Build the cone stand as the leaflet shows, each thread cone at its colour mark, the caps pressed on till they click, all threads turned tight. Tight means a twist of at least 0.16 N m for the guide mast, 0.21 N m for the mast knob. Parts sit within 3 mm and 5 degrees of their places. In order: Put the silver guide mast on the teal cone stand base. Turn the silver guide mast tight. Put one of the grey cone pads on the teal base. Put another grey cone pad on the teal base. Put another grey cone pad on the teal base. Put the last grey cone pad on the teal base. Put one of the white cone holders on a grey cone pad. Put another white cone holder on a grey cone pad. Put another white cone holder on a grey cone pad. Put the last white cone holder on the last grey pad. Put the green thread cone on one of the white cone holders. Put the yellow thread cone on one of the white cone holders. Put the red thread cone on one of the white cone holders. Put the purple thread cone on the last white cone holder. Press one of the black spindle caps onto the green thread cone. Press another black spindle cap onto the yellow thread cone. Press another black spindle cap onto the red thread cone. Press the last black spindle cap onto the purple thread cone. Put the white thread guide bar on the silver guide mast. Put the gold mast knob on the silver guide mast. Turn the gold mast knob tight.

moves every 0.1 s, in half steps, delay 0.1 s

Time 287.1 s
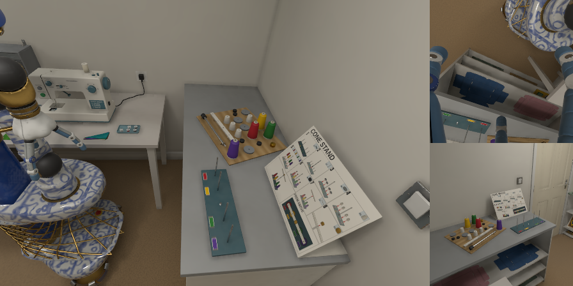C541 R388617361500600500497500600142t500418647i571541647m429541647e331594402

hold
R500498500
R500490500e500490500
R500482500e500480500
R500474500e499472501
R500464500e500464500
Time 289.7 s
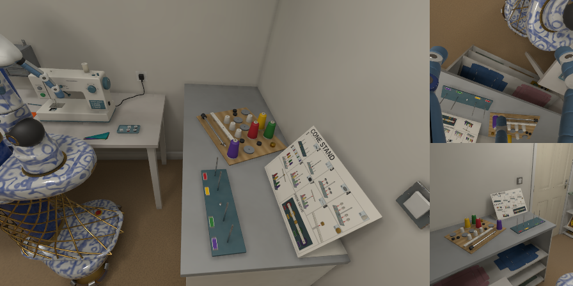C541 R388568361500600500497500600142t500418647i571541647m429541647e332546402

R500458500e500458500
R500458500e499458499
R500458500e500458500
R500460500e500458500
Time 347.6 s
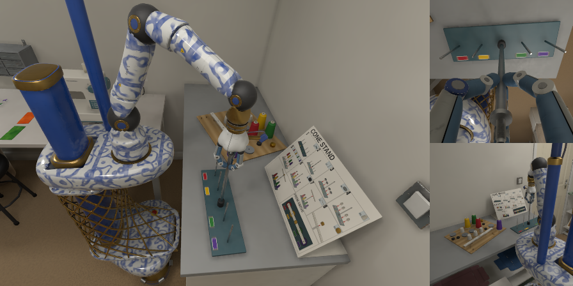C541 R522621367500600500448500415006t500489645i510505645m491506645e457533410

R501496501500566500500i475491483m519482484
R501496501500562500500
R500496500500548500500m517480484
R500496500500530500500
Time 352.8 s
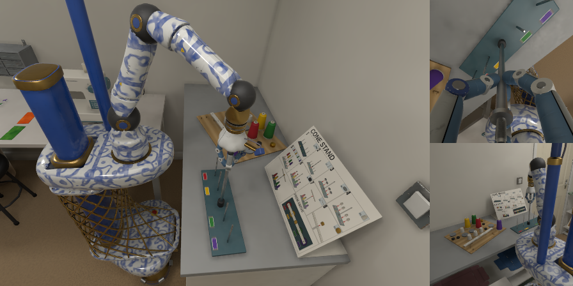C541 R522621368500600500407500464005t500489646i511503646m495507645e458533411

R500498497500506500500
R500498497500504500500
R500498497500504500500t501531477i457485460
R500498497500506500500t501531477m527472468
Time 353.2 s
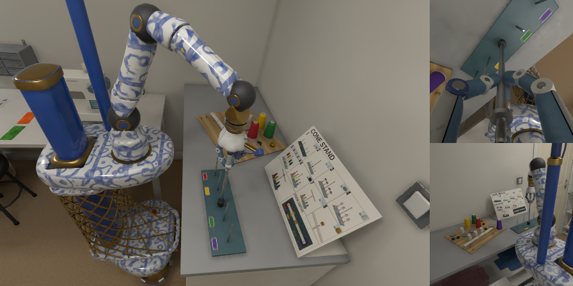C541 R522621368500600500406500467005t500489646i511503646m495507645e458533411

R500498497500506500500
R500498497500506500500
hold
R500498497500504500500
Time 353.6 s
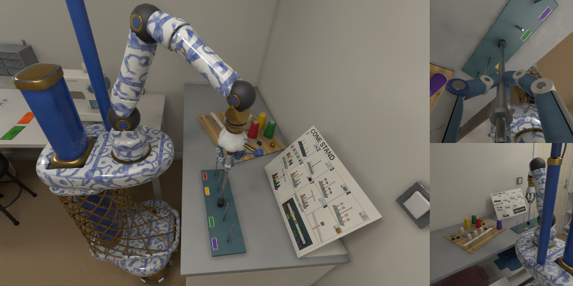C541 R522621368500600500404500470005t500489646i511504646m495507645e458533412

R500498497500506500500t501531477i456486459m527471467
R500498497500506500500
R500498497500506500500
hold
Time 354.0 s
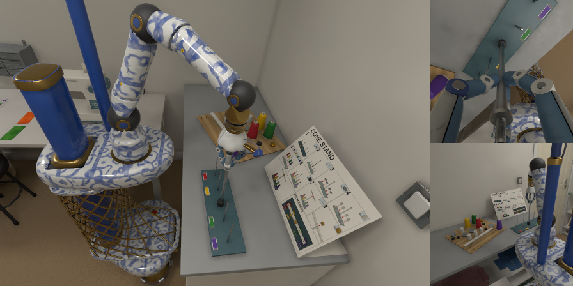C541 R522621368501600500404501473005t500489646i511504646m495507645e458533412

R500500500500498500500t501531477m526470467
Rt501531477m526469467
Rt501531477i456487459
Rt501531477
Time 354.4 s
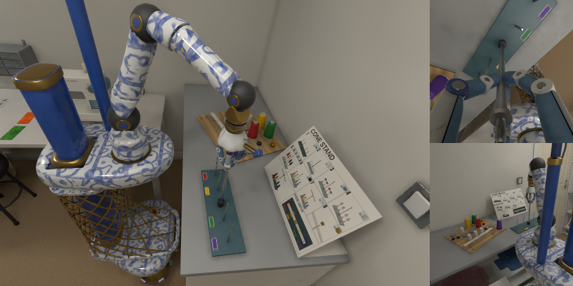C541 R522621368501600500404501473006t500488646i512503646m494508645e458533412

Rt502531477
Rt501520488i469488477m520479481
Rt500504499i494498498m503496498
Rt500499500i500501500m499500500
Rt500499500i500501500m499500500
Rt500499499i501501499m499500499
Rt500498499i501502499m498500499
Rt500493500i506505500m491503500
Rt500486500i511509500m484506501
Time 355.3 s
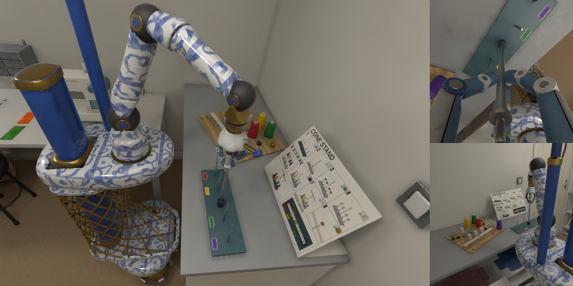C541 R522621368501600500404501473012t500485646i514505646m491509645e458533412

Rt500483500i514510500m482507501
Rt500483500i515510500m483508501
Rt500484500i515509500m484508500
Rm489506500
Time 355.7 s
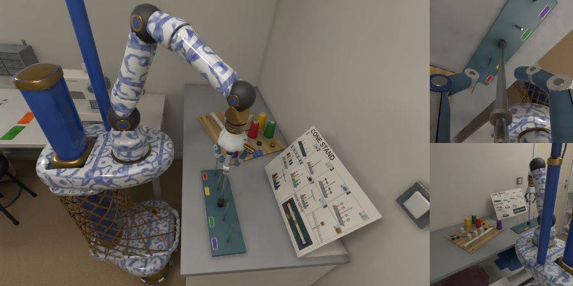C541 R522621368501600500404501473052t500465646i529517646m471517646e458533412

hold
hold
R497496500m499500500
R492486506500498500500
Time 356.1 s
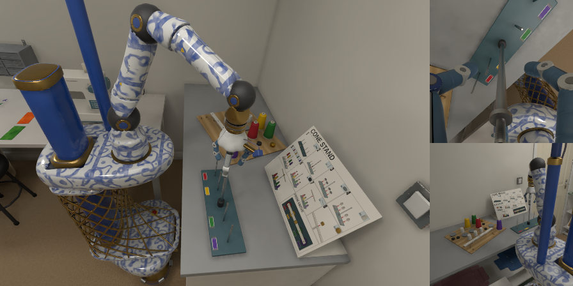C541 R522621368501600500404501473070t500457646i537521646m463522646e458533412

R481484517500496503500
R466496533500492506500
R456512549502486507500
R454524566503478508500
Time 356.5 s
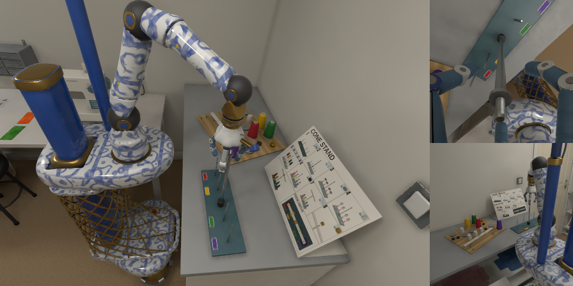C541 R517620373498600500405498469070t500457646i537521646m463521646e450531411

R465532574503470508500
R492536575503466506500
R516536570504464504500
R534534566504462501500
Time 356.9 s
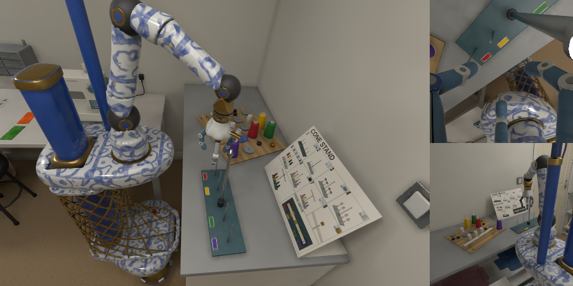C541 R512627388494600501415495448070t500457646i537521646m463521646e448530413

R544534558503462500500
R548532554504462498500
R549530552504462498500
R551528551504462496500
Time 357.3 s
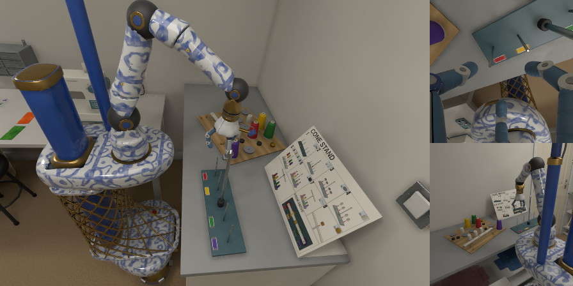C541 R522634401493600501433496426070t500457646i537521646m463521646e458534419

R552530550504462496500
R552530550504462496500
R552530550503462494500
R551528548503462494500
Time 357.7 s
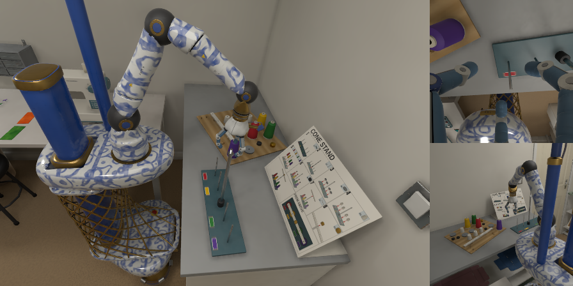C541 R533641412494600501457498410070t500457646i537521646m463521646e467539424

R549528547501462496500
R549530547501462496500
R547532547504462496500
R544534547504460496500
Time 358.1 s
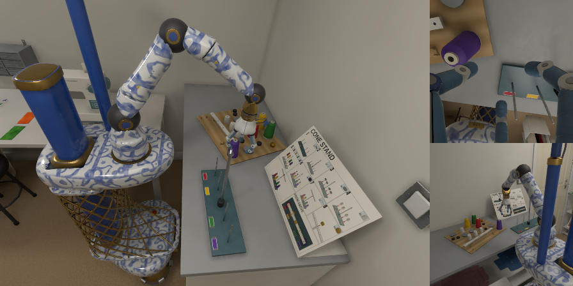C541 R544647422496600500484500401070t500457646i537521646m463521646e476546427

R541534547501462496500
R539534548501462496500
R537536549501462496500
R534538549501462496500
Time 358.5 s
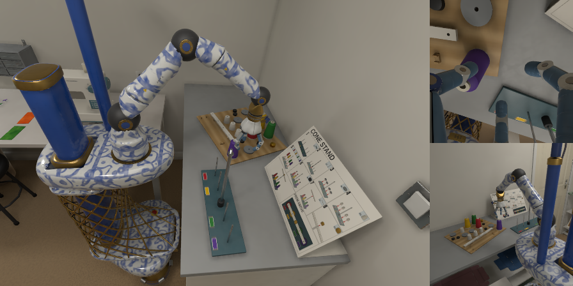C541 R553655432497600501513501401070t500457646i537521646m463521646e484553431

R530540550501462496500
R527540550500462497500
R523542552500462497500
R520546555501462499500
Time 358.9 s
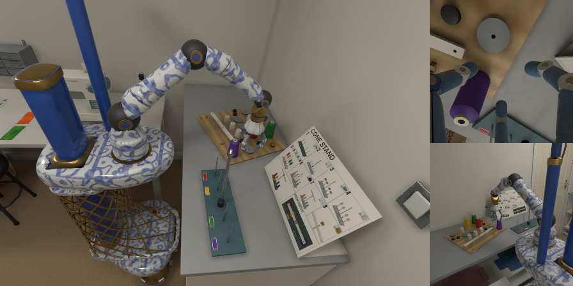C541 R559663443499600500541500409070t500457646i537521646m463521646e490562435

R517546546501468499500
R511546532503478497500
R505536518501488496500
R502518507500494497500
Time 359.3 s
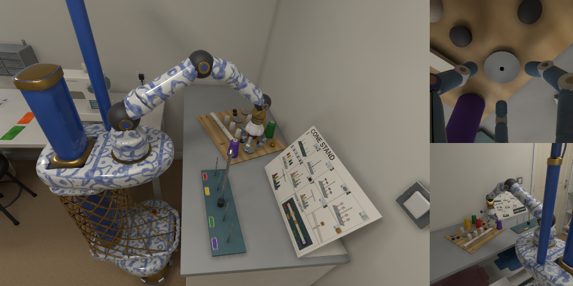C541 R562673452499600500559501419070t500457646i537521646m463521646e494569438

R500504503500498500500
hold
hold
R501514496
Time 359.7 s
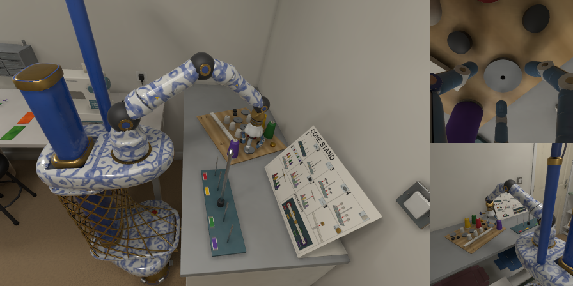C541 R562675453500600500560500420070t500457646i537521646m463521646e495569438

R503528494
R503522497
R501508499501500499500
hold
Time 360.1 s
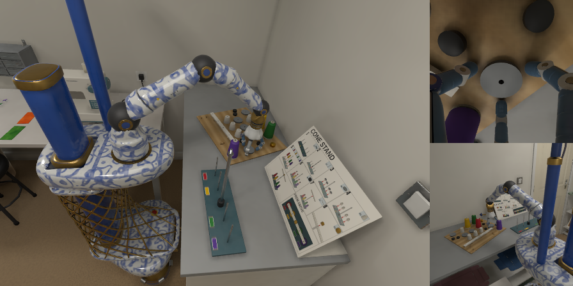C541 R563678452500600500560500420070t500457646i537521646m463521646e496571438

hold
Rt500502500i498499500m502499500
Rt500508500i493496500m507496500
R500500500t500512500i490495500m510495500
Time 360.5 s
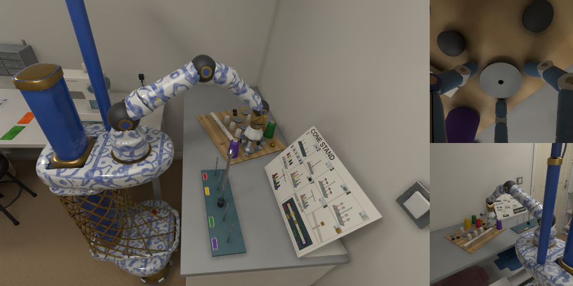C541 R563678452500600500560500420066t500460646i535520646m463521646e496571438

Rt500512500i490495500
Rt500510500i491495500m510495500
Rt500501499i498498499m502499499
Rt500505498i493495497m507495498
Rt500509496i488492494m513492495
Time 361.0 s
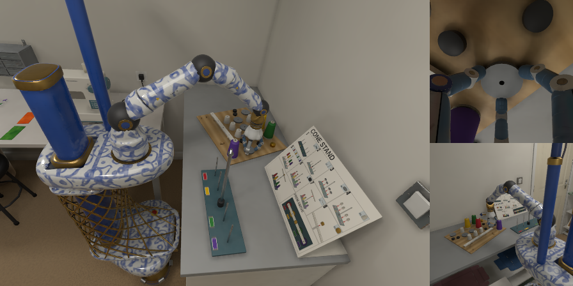C541 R563678452500600500560500420052t500467647i529517646m469518646e496571438

Rt500511496i487492495
Rm513493496
R499496499
R497472494500498500500t500510497i488492496
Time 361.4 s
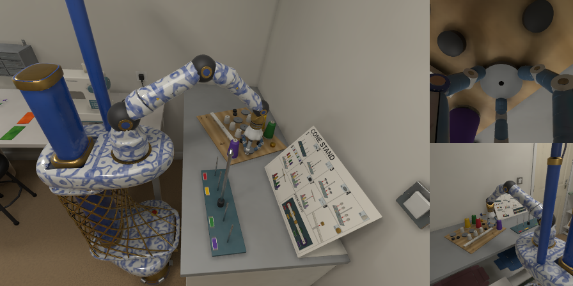C541 R563678452500600501560500420050t500468646i528517646m470517646e496571438

R493442485500494500500
R482420469501488501500
R473410455500484503500
R467410447500482503500
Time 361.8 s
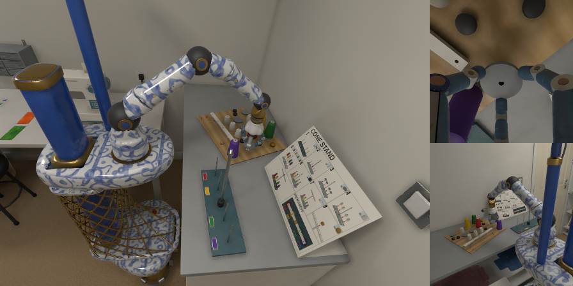C541 R559663446500600501566501425050t500468646i528517646m470517646e490560433

R465410444502480504500
R462414442500478506500
R459416439500476506500
R457416437502476504500i489491496
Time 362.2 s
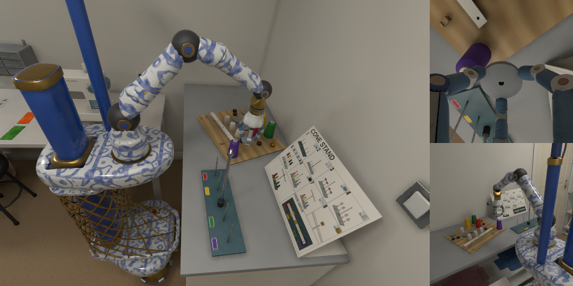C541 R551645434498600502577503437050t500468646i528517646m471517646e479547424

R454418438502476504500
R453422436500476506500
R452424435500476506500
R449426432502474504500
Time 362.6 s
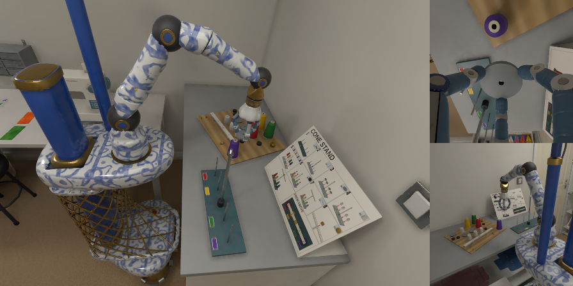C541 R541628420495600502587505451050t500468646i529516646m471517646e467538416

R449428429502472504500
R449432429502472504500i488492496m511492496
R447434428503472506500
R446438424503470506500
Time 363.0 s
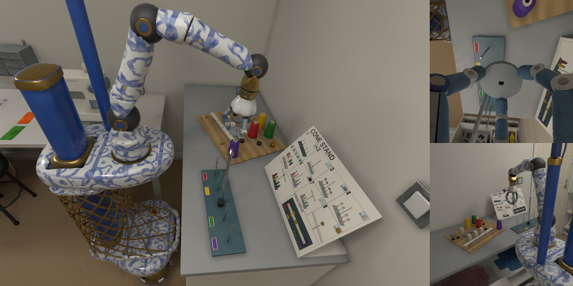C541 R529613405493600504595508470050t500468646i528516646m471517646e455532411

R446442421503466506500
R447450419503464503500
R450458416504464501500
R454470418504462501500
